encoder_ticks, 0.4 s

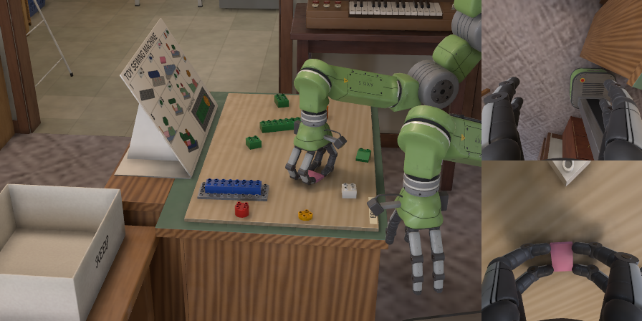R joints -10 -17 47 78 128 137 100, 443 -131 7, 0 0 -100, 78 63 0, 28, tips 18 -22 130, 18 22 130, -18 23 130, -18 -21 130. L joints 26 -39 80 74 64 -153 128, 370 342 99, 0 0 -100, 0 -100 0, 126, tips 18 74 147, 18 -74 147, -18 -74 147, -18 74 147. Torso joints 703. Base. Camera 807 1366 891, -11 -87 -48, -99 14 -2
1929,1851,2586,2931,3506,3606,3183,28,18,-22,130,18,22,130,-18,23,130,-18,-21,130,2349,1601,2958,2891,2780,306,3502,126,18,74,147,18,-74,147,-18,-74,147,-18,74,147,703,0,0,2048

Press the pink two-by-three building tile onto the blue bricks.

1928,1847,2604,2928,3490,3628,3168,11,18,-13,126,18,5,122,-18,6,123,-18,-4,121,2350,1601,2958,2891,2780,306,3503,126,18,74,147,18,-74,147,-18,-74,147,-18,74,147,703,0,0,2048
